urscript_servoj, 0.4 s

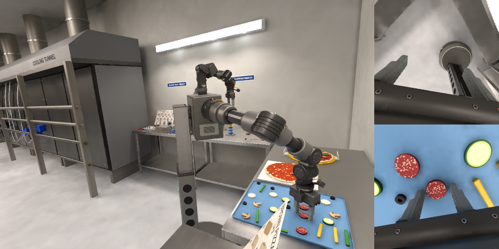R joints 86 76 -123 93 -53 -3 -94, 366 -589 18, 0 0 -100, 34 -94 0, 52. L joints -11 136 22 124 -65 39 147, 378 414 411, 0 0 -100, 0 -100 0, 110. Torso joints 845. Base. Camera -178 -1303 624, 8 98 -20, 99 -10 -8
servoj([1.5000, 1.3322, -2.1498, 1.6267, -0.9256, -0.0465, -1.6357]) # right
rq_move(134) # right
servoj([-0.1906, 2.3661, 0.3777, 2.1702, -1.1329, 0.6721, 2.5612]) # left
rq_move(0) # left
set_torso([0.845])
set_base([0.000, 0.000, 0.0000])

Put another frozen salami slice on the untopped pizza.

servoj([1.4980, 1.3365, -2.1486, 1.6335, -0.9191, -0.0562, -1.6350]) # right
rq_move(169) # right
set_base([0.000, 0.000, 0.0002])
